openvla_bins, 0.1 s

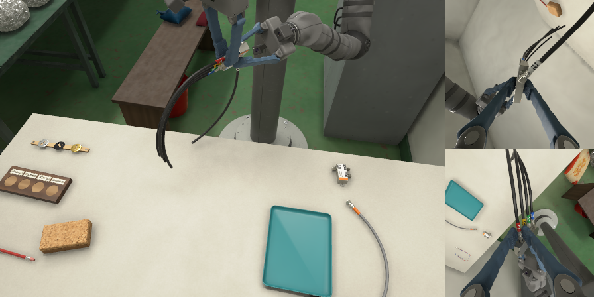R 9 -197 690, 8 58 81, -65 -58 48, 10. L 32 -211 733, -73 44 -52, 49 87 4, 16. Camera 753, -4 -62 -78

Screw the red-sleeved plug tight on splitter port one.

128 128 128 128 128 128 15 131 131 126 94 148 107 0
